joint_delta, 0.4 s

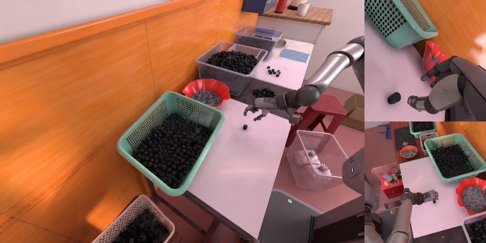R joints 134 54 49 140 45 58 -87, 452 -77 81, 28 4 -96, 95 17 28, 21, tips 13 16 104, 13 62 105, 5 37 62, -8 34 56. Torso joints 555. Camera 410 498 556, 40 -58 -71, -82 -57 0

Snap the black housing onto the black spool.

R509447505509490567486499t500500500i500500500m500500500r500500500 T501
